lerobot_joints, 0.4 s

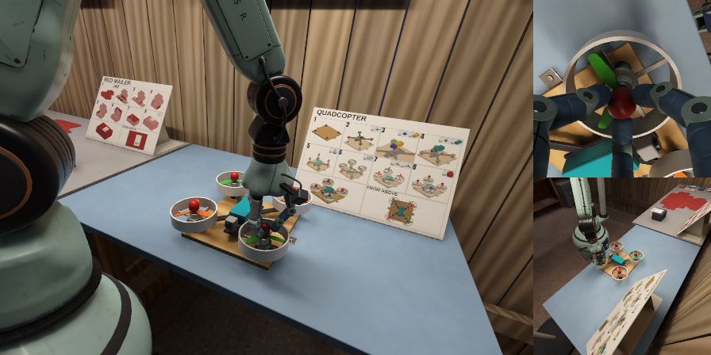R joints 39 8 136 13 29 -168, 231 -207 94, 0 -1 -100, -46 89 -1, 22, tips 0 -20 147, 16 9 147, -16 9 147. Torso joints 218. Base. Camera -148 -355 406, 83 33 -45, 40 -91 7
{"j1.pos": 39.2, "j2.pos": 8.0, "j3.pos": 135.8, "j4.pos": 12.8, "j5.pos": 28.6, "j6.pos": -167.6, "grip.pos": 15, "thumb_x.pos": 0.0, "thumb_y.pos": -19.5, "thumb_z.pos": 146.8, "index_x.pos": 15.9, "index_y.pos": 8.9, "index_z.pos": 147.2, "middle_x.pos": -15.9, "middle_y.pos": 9.5, "middle_z.pos": 146.9, "t1.pos": 218.4, "forward.pos": 0.0, "left.pos": 0.0, "turn_left.pos": 0.0}

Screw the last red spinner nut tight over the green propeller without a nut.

{"j1.pos": 39.1, "j2.pos": 8.3, "j3.pos": 135.8, "j4.pos": 12.6, "j5.pos": 28.4, "j6.pos": -144.6, "grip.pos": 3, "thumb_x.pos": 0.0, "thumb_y.pos": -8.7, "thumb_z.pos": 141.7, "index_x.pos": 3.0, "index_y.pos": 2.0, "index_z.pos": 140.0, "middle_x.pos": -4.2, "middle_y.pos": 2.5, "middle_z.pos": 139.7, "t1.pos": 218.4, "forward.pos": 0.0, "left.pos": 0.0, "turn_left.pos": 0.0}
